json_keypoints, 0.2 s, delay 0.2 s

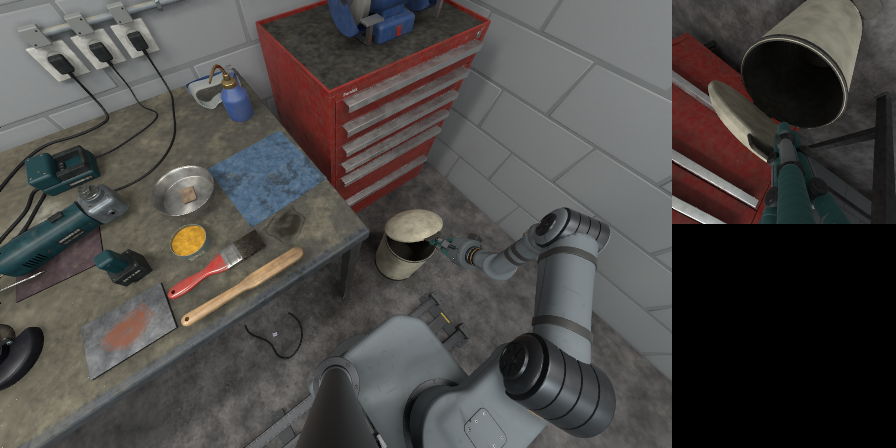R 524 304 484, 12 63 -77, -14 -76 -64, 2. Base. Camera -24 220 1394, 26 37 -89, 82 -57 0
{"arm": {"points": [509.8, 228.4, 576.8, 525.2, 311.9, 491.3, 522.1, 295.4, 477.4]}, "base": [0.0, 0.0, 0.000]}

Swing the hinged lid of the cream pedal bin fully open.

{"arm": {"points": [521.9, 298.5, 642.7, 535.9, 383.0, 558.0, 533.3, 367.7, 544.8]}}
